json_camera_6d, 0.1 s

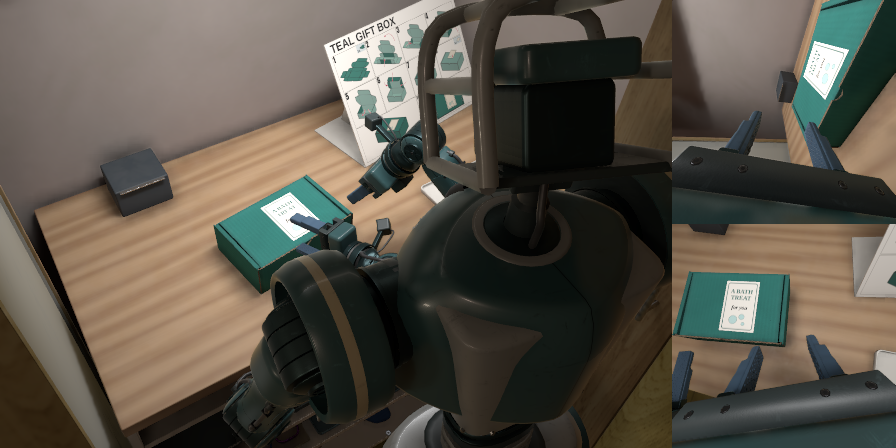R 54 -73 1228, -44 31 84, 56 -64 53, 60. L -64 20 1151, -75 -32 58, 12 79 60, 59. Base. Camera 1000, 0 -69 -73
{"right": {"position": [0.054, -0.073, 1.228], "rotation": [-0.699, -0.706, -0.109, 0.559, -0.636, 0.532], "gripper": 0.060}, "left": {"position": [-0.064, 0.020, 1.151], "rotation": [0.649, -0.519, 0.556, 0.120, 0.792, 0.599], "gripper": 0.059}, "base": [0.000, 0.000, 0.000]}

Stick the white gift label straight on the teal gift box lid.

{"done": true}
